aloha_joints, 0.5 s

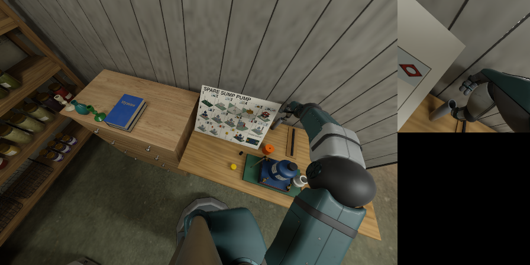R joints -54 56 64 17 0, 500 623 1006, 6 8 -99, 59 80 10, 42, tips 15 18 124, 24 75 125, 6 75 125. Torso joints 703. Base. Head 83 62. Camera -52 237 1635, 6 47 -88, 99 -12 0
[-0.936, 0.977, 1.114, 0.302, 0.000, 0.44, 0.015, 0.018, 0.124, 0.024, 0.075, 0.125, 0.006, 0.075, 0.125, 0.703, 0.000, 0.000, 0.000, 1.451, 1.081]

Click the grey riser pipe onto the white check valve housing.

[-0.936, 1.049, 1.119, 0.225, 0.002, 0.44, 0.015, 0.019, 0.124, 0.023, 0.076, 0.125, 0.006, 0.075, 0.126, 0.703, 0.000, 0.000, 0.000, 1.450, 1.081]
